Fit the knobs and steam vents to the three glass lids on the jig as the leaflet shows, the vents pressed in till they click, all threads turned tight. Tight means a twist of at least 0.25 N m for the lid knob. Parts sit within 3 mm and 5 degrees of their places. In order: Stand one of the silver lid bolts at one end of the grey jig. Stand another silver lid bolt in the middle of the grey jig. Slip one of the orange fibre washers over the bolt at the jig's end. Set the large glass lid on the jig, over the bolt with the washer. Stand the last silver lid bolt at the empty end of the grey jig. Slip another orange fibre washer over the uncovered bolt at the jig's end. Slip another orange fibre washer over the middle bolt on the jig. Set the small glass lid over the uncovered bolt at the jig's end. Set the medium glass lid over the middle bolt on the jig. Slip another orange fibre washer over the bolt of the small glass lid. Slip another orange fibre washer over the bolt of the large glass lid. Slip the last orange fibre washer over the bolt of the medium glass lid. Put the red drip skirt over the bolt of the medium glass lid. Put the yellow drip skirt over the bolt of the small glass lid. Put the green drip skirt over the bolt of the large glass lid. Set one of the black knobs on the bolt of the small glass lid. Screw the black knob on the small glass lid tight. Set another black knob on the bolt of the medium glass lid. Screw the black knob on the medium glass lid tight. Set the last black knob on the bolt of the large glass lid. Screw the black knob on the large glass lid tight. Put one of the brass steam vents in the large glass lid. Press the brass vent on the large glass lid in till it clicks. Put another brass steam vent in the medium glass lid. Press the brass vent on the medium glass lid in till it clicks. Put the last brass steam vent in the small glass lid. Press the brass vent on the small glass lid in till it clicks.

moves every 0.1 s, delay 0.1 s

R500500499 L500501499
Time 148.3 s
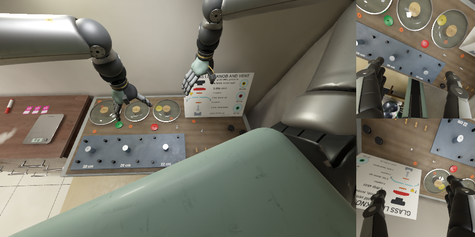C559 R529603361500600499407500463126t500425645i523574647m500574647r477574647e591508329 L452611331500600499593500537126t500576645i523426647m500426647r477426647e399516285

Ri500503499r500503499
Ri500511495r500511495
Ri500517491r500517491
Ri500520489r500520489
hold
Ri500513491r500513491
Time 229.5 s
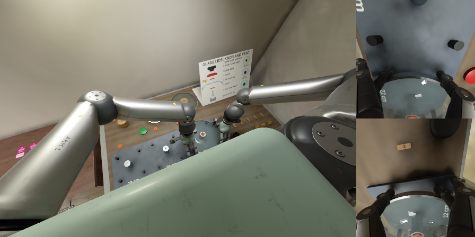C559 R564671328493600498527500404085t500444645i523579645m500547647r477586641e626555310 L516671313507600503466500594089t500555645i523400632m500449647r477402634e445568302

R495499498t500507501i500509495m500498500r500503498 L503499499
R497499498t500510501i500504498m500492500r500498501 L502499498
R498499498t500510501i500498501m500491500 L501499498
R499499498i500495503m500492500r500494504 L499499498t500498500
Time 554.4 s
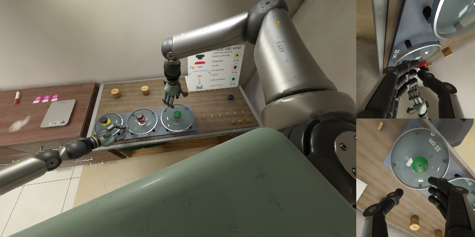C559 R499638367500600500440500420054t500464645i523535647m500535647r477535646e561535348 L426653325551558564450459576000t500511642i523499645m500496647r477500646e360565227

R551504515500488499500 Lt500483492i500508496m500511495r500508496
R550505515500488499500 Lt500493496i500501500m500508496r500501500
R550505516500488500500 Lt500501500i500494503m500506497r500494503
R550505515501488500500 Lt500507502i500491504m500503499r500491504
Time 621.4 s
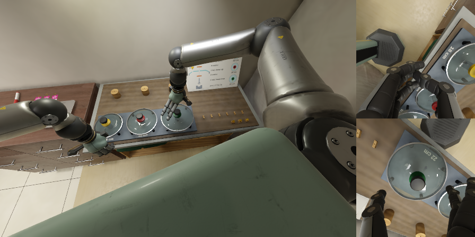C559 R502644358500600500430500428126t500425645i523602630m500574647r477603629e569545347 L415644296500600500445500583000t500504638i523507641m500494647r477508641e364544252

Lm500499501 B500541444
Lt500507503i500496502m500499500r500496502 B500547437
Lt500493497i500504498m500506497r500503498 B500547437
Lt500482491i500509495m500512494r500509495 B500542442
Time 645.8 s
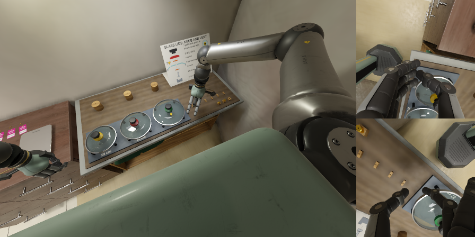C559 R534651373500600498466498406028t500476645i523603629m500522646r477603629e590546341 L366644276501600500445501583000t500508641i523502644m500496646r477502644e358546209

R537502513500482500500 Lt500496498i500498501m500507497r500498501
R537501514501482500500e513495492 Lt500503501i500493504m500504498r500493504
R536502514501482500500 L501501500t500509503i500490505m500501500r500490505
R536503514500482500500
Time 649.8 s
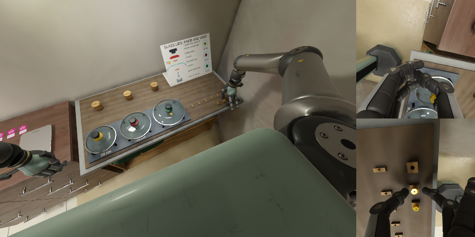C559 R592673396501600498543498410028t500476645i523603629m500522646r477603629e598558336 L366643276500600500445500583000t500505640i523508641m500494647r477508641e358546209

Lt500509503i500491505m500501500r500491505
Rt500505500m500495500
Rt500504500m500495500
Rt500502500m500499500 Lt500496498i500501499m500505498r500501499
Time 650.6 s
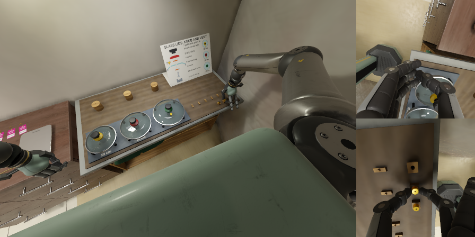C559 R592673396501600498543498410013t500483645i523602630m500513646r477602630e598558336 L366643276500600500445500583000t500507640i523504643m500495646r477504643e358546209

Rt500509497i500494505m500489496r500493506 Lt500500499i500495503m500506498r500495503
Ri500494505r500494505 Lt500506502i500491505m500503499r500491505
Rt500508497i500493505r500493504 Lt500509503i500492504m500501500r500492504
hold
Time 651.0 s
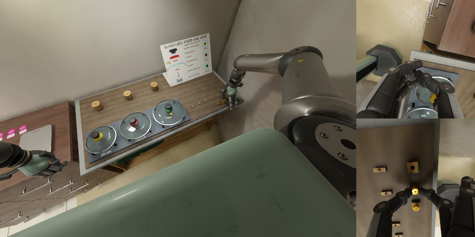C559 R592673396501600498543498410011t500484644i523595636m500513645r477594636e598558336 L366643276500600500445500583000t500507640i523503643m500494647r477503643e358546209

Lt500501500i500498500m500502499r500498500
R500496499 Lt500489496i500505498m500507497r500505498
R499490498 Lt500480490i500510495m500512494r500510495
R488485494500504501500 Lt500480490i500510495m500512494r500510495
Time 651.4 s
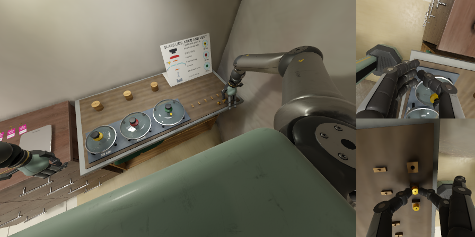C559 R591673396501600498543498410011t500484644i523586642m500513645r477583643e598558336 L366643276500600500445500583000t500511642i523499645m500496646r477499645e358546209

R474482488500508501500 Lt500488494i500505498m500510496r500505498
R462480484500510500500 Lt500496498i500498502m500507497r500498502
R458482481500511500500 Lt500504501i500493504m500505498r500493504
R455482480500512500500 Lt500510503i500490504m500501499r500490504
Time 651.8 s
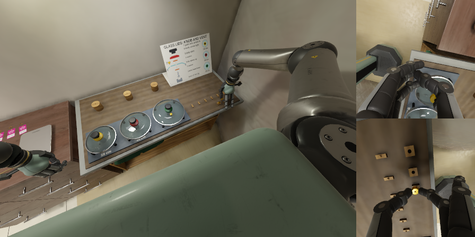C559 R581665392501600498534498406011t500484644i523586642m500513645r477583644e602553334 L366643276500600500445500583000t500505640i523507642m500494647r477507642e358546209

R456482480500512500500 Lm500501500
R456482481500512500500e494492504 Lt500506502i500495502r500495502
R455483480499512501500e490491507 Lt500496498i500502499m500504498r500502499
R455485480499512501500 Lt500485493i500508496m500510495r500508496
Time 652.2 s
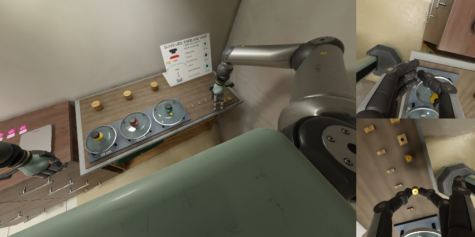C559 R562657384501600499517499401011t500484644i523586642m500513645r477583644e602550334 L366643276500600500445500583001t500513642i523498645m500495647r477498645e358546209

R454486479500513500500 Lt500478489i500511494m500513493r500511494
R454490479500514500500 Lt500482491i500508496m500511495r500508496
R452493479500515501500 Lt500492496i500501500m500508497r500501500
R454496479499515501500 Lt500500499i500495503m500506498r500495503
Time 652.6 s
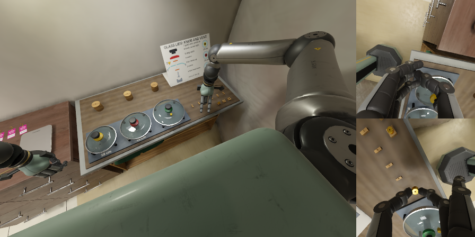C559 R542651375500600499497499400011t500484644i523586642m500513645r477583644e596549338 L366644276500600500445500583000t500505640i523507641m500494646r477507641e358546209

R454497479499516500500 Lt500507502i500492504m500503499r500492504
R452498478499516500500e467501513 Lt500509503i500492504m500501500r500492504
R451498478500516501500e466499512
R453498479500516501500e463498512 Lt500502501i500498501m500502499r500498501
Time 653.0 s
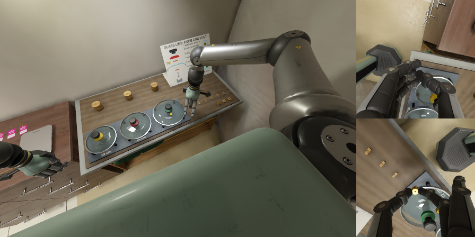C559 R521649366500600498474498403011t500484644i523586642m500513645r477583644e584551343 L366644276500600500445500583000t500510641i523501644m500495647r477501644e358546209

R453498479500516500500e459495510 Lt500490496i500504498m500507497r500504498
R453498479500516500500e458498508 Lt500480490i500510495m500512494r500510495
R453498479499516501500e458497507 Lt500480489m500512494
R454498479499515501500e456493503 Lt500487494i500505498m500510496r500505498e500500500
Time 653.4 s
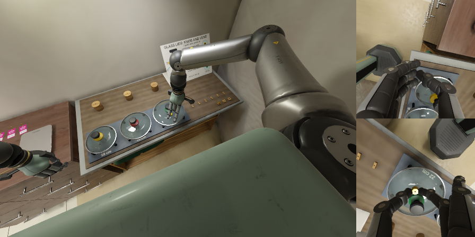C559 R500648358499600499452499412011t500484644i523586642m500513645r477583644e567549348 L366644276500600500445500583000t500508641i523502644m500496646r477502644e358546209

R456498480500514500500e456497502 Lt500496498i500498501m500507497r500498501
R458500480500511500500e457497499 Lt500503501i500493503m500504498r500493503
R460501481500509501500e458493496 Lt500509503i500491504m500501500r500491504e501499501
R461501483500508501500e460495494
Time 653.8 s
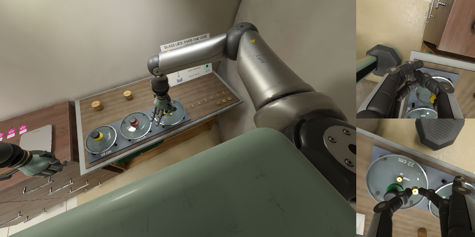C559 R480647349499600498435498424011t500484644i523586642m500513645r477583644e548548349 L366644276500600500445500583000t500506640i523505643m500494647r477505643e358547209

R461501483500507500500 Le500499501
R462502483500507500500 Lt500496498i500501499m500505498r500501499
R462502482500508501500 Lt500485493i500507496m500510495r500507496
R461500482500508501500e461498486 Lt500478489i500511495m500513494r500511495e501499501
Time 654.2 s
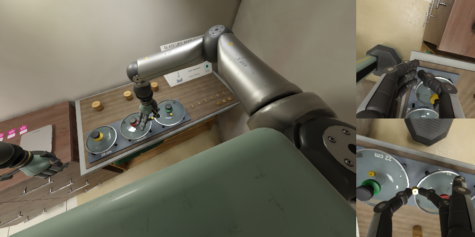C559 R462648342499600498427498432011t500484644i523586642m500513645r477583644e531549346 L366644276500600500445501583000t500513642i523499645m500495647r477499645e358546209

R463502482500507500500e458492482 Lt500483491i500508496m500511494r500508496e501500501
R462502483501507500500e459497481 Lt500492496i500501500m500508496r500501500
R464503484501507501500e465505482 Lt500500499i500495503m500506498r500495503
R477506489500505501500e478507487 Lt500507502i500491504m500503499r500491504
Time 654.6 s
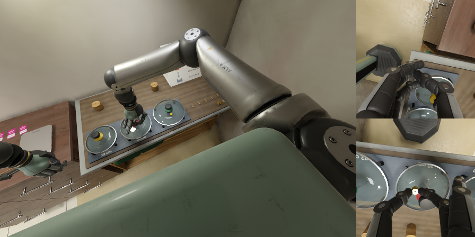C559 R445648335499600499419499441011t500484644i523586642m500513645r477583644e513548339 L366644276500600500445500583000t500505640i523508641m500494647r477508641e358547209

R492509496 Lt500509503i500492504m500501500r500492504
R501508500
Lt500502501i500498501m500501499r500498501
Lt500490496i500504498m500507497r500504498
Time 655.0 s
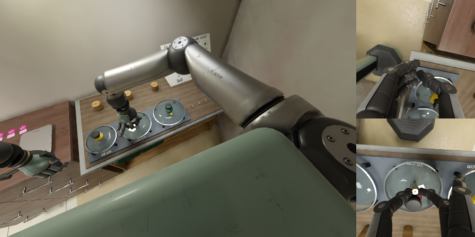C559 R438651332498600499417498445011t500484644i523586642m500513645r477583644e508551335 L366644276500600500445500583000t500512642i523499645m500495647r477499645e358546209

Lt500480490i500510495m500512494r500510495
Lt500480489i500510494m500512494r500510494
Lt500487494i500505498m500510496r500505498
Lt500496498i500498501m500507497r500498501
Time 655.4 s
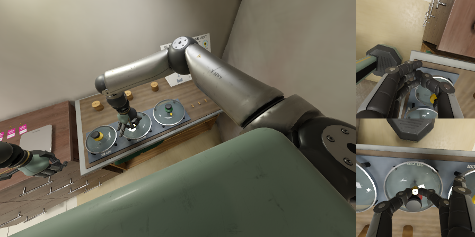C559 R438651332498600499417498445011t500484644i523586642m500513645r477583644e508551335 L366644276500600500445500583000t500506640i523506642m500495646r477506642e359546209

Lt500503501i500493504m500504499r500493504
R501501499 Lt500509503i500491504m500501500r500491504
R501504499
R501507499
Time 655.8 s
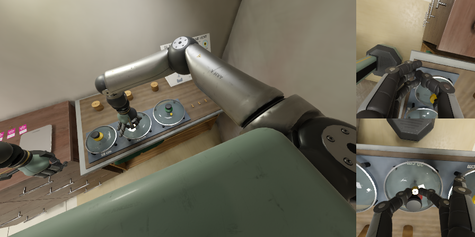C559 R438651332498600499417498445011t500484644i523587642m500513645r477583644e508551335 L366644276500600500445500583000t500508641i523502644m500494647r477502644e358546209

R501508500 Lt500496498i500501499m500505498r500501499
R501508500 Lt500485493i500507497m500510496r500507497
R501506500 Lt500478489i500511495m500513494r500511495
Lt500483491i500508496r500508496
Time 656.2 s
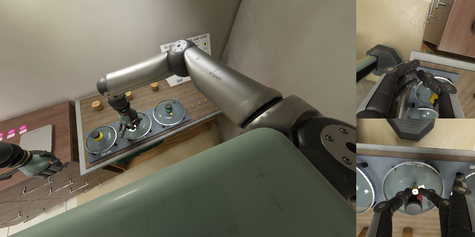C559 R438654333498600499417498445011t500484644i523587642m500513645r477583644e507553335 L366644276500600500445500583000t500510641i523500644m500496646r477500644e358546209

Lt500492496i500502499m500508496r500502499
Lt500500499i500495503m500506498r500495503
Lt500506502i500491504m500503499r500491504
Lt500509503i500491504m500501500r500491504
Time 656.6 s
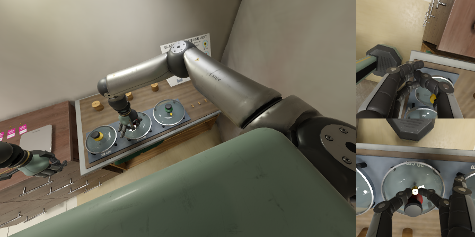C559 R438655333498600499417498445011t500484644i523587641m500513645r477583644e507553335 L366644276500600500445500583000t500505640i523506642m500494647r477506642e358546209

hold
Lt500502501i500498501m500501499r500498501
Lt500490496i500505498m500507497r500505498
Lt500480490i500510495m500512494r500510495
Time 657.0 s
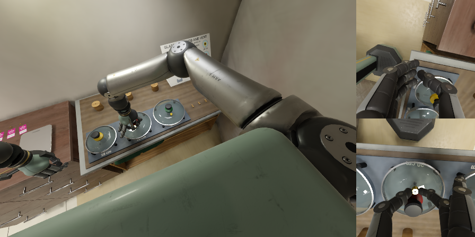C559 R438655333498600499417498445011t500484644i523587641m500513645r477583644e507553335 L366644276500600500445500583000t500513642i523498645m500495647r477498645e358546209

Lt500480489i500510495m500512494r500510495
R502501500 Lt500487494i500505498m500510496r500505498
Lt500496498i500498501m500507497r500498501
R502500499 Lt500503501i500493504m500504499r500493504
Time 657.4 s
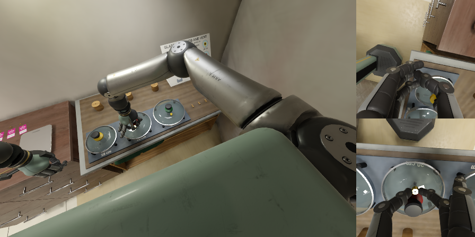C559 R438655333498600499417498445011t500484644i523587641m500513645r477583644e507553335 L366644276500600500445500583000t500505640i523507641m500494647r477507641e358546209

R502500499 Lt500509503i500491505m500501500r500491505
hold
R502501499
R502503498 Lt500496499i500501499m500505498r500501499
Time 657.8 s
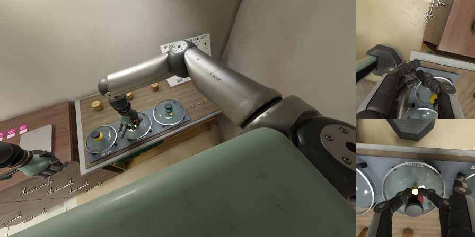C559 R439655333498600499417498445011t500484644i523587641m500513645r477583644e507553335 L366644276500600500445500583000t500511642i523500646m500494647r477500646e358546209

R503504497 Lt500485493i500507496m500510495r500507496
R503505496 Lt500478489i500511494m500513494r500511494
R503505496 Lt500483490i500508495m500511494r500508495
R502504498 Lt500492495i500501499m500509496r500501499
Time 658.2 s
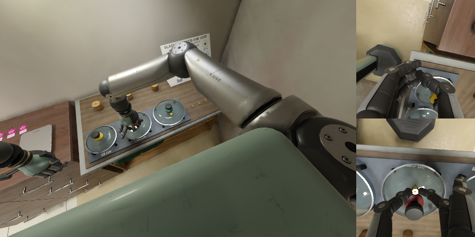C559 R439656332498600499417498445011t500484644i523587641m500513645r477583644e508554335 L366644276500600500445500583000t500507641i523504643m500495646r477504643e358546209

R501503500 Lt500500499i500495502m500506497r500495502
R500503501 Lt500507502i500491504m500503499r500491504
Lt500509503i500491504m500501500r500491504
R501502500 Li500494503r500494503
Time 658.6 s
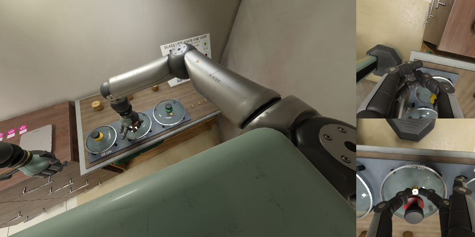C559 R439658331498600499417498445011t500484644i523587641m500513645r477583644e507555335 L366644276500600500445500583000t500506640i523505642m500494647r477505642e358546209

R501503500 Lt500502501i500498501m500501499r500498501
Lt500490496i500505498m500507497r500505498
R501502499 Lt500480490i500510495m500512494r500510495
Lt500480489i500511495m500512494r500511495
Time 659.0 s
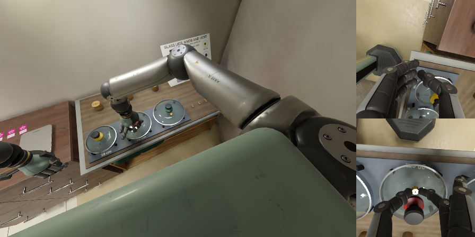C559 R439658332498600499417498445011t500484644i523587641m500513645r477583644e507555335 L366644276500600500445500583000t500512642i523499645m500496646r477499645e358546209

Lt500487494i500505498m500510496r500505498
Lt500496498i500498501m500507497r500498501
Lt500503501i500493504m500504499r500493504
Lt500509503i500490505m500501500r500490505
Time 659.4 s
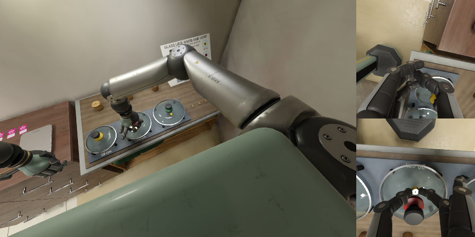C559 R439659332498600499417498445011t500484644i523587641m500513645r477583644e507555335 L366644276500600500445500583000t500505640i523507641m500494647r477507641e358546209

hold
R501502498
Lt500496498i500502499m500505498r500502499
R502501499 Lt500485493i500508496m500510495r500508496
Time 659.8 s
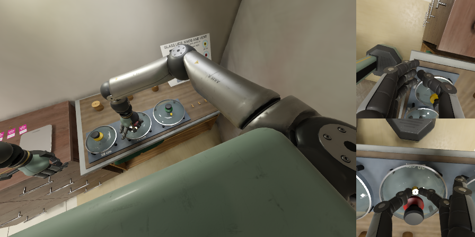C559 R439659332498600499417498445011t500484644i523587641m500513645r477583644e507555335 L366644276500600500445500583000t500513642i523498646m500495647r477498646e358546209

Lt500478489i500511494m500513494r500511494
R503500500 Lt500483491
Lt500492496i500501499m500508496r500501499
R502500501 Lt500500499i500495503m500506498r500495503
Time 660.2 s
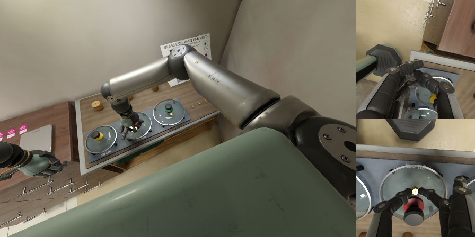C559 R439659331498600499417498445011t500484644i523587641m500513645r477583644e508555335 L366644276500600500445500583000t500505640i523507641m500494647r477507641e358546209

R500500501 Lt500506502i500491505m500503499r500491505
Lt500509503i500491504m500501500r500491504
R500501499
R500501499 Lt500502501i500498501m500501500r500498501
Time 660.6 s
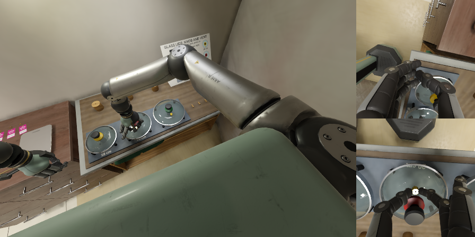C559 R439659332498600499417498445011t500484644i523587641m500513645r477583644e507555335 L366644276500600500445500583000t500510641i523501645m500495647r477501645e358546209

R501501499 Lt500490496i500505498m500507497r500505498
R502500499 Lt500480490i500510495m500512494r500510495
R502500499 Lt500480489i500511494m500512493r500511494
Lt500487493i500505497m500510495r500505497
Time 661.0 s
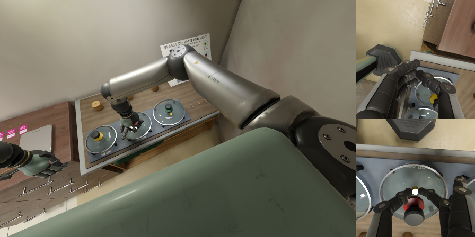C559 R439659332498600499417498445011t500484644i523587641m500513645r477583644e507556335 L366644276500600500445500583000t500508641i523502644m500496646r477502644e358546209

Lt500496498i500498501m500508497r500498501
Lt500504501i500493504m500505498r500493504
Lt500510503i500490505m500501500r500490505
hold
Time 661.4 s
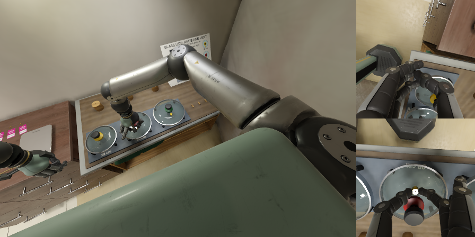C559 R439659332498600499417498445011t500484644i523587641m500513645r477583644e507556335 L366644276500600500445500583000t500506640i523505642m500494647r477505642e358546209

Rt500504499i500501499m500493498r500504498 Lt500506502
Rt500501500i500501500m500499500r500501500 Lt500496499i500502499m500505498r500502499
Rt500499500m500501500 Lt500485493i500508496m500510495r500508496
Ri500501499 Lt500478489i500511494m500513493r500511494
